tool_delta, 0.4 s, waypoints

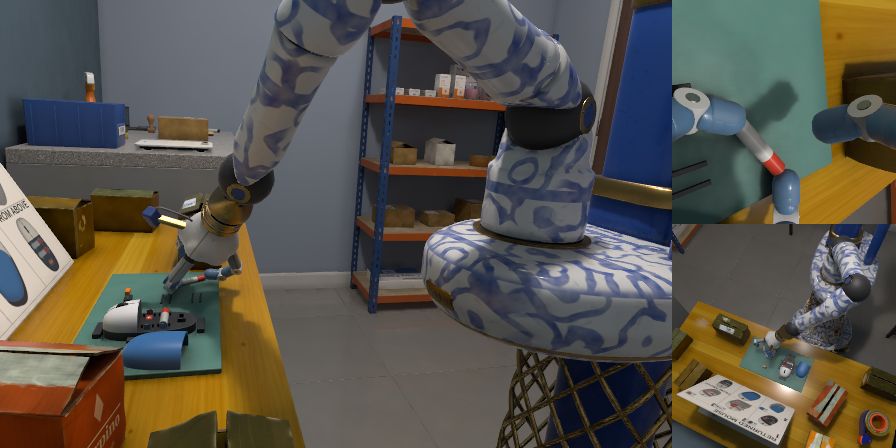R -229 281 762, -46 74 50, 38 -35 86, 44, tips 0 -33 134, 23 13 131, -26 17 133. Base. Camera 312, 1 23 97, 100 -6 0

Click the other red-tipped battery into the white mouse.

R511469464518498475485t500502499i500500500m502495499 B500500500
